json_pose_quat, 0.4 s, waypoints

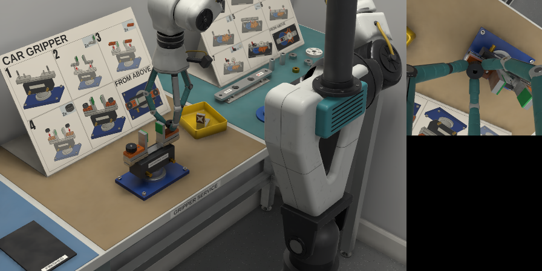R 408 30 128, 0 0 -100, -1 100 0, 20, tips 0 -16 199, 15 9 199, -13 8 200. Camera -554 968 976, 56 -62 -55, -73 -69 2
{"arm": {"position": [0.408, 0.030, 0.128], "rotation": [0.000, 0.005, -1.000, -0.001], "gripper": 0.020, "thumb": [0.000, -0.016, 0.199], "index": [0.015, 0.009, 0.199], "middle": [-0.013, 0.008, 0.200]}}

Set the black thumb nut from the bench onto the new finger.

{"arm": {"position": [0.408, 0.030, 0.126], "rotation": [0.000, 0.004, -1.000, -0.001], "gripper": 0.005, "thumb": [0.000, -0.007, 0.197], "index": [0.004, 0.002, 0.195], "middle": [-0.001, 0.001, 0.195]}}
